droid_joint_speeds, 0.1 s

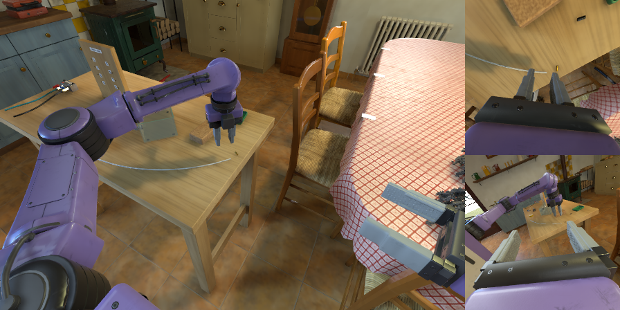R joints 162 72 22 141 35 -23 86, 390 -62 1041, 26 96 -9, 95 -27 -16, 94. L joints 97 54 89 85 -51 -116 -64, 569 327 877, 3 4 -100, 73 -68 0, 33. Torso joints 616. Base. Camera 121 41 1335, 62 35 -70, 50 -87 0

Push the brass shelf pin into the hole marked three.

[-0.01, 0.00, 0.01, 0.00, 0.00, 0.01, -0.01, 0.00, -0.11, -0.34, -0.07, -0.53, 0.00, 0.18, 0.01, 0.65, 0.000, 0.000, 0.000, 0.00]
